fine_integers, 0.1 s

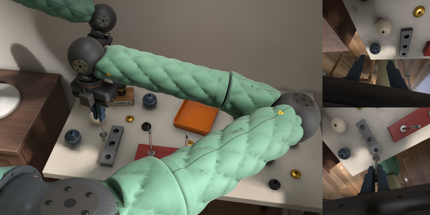R 499 -64 216, 0 0 -100, -16 -99 0, 7. L 661 46 179, -48 15 -87, -28 -96 -1, 49. Base. Camera -78 -430 913, 67 21 -71, 28 -96 -2
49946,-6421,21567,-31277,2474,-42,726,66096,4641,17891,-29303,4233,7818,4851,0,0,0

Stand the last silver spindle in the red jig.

50375,-8592,26288,-31296,2471,-13,30,66220,-154,15551,-29369,4230,7769,4851,1,1,-1
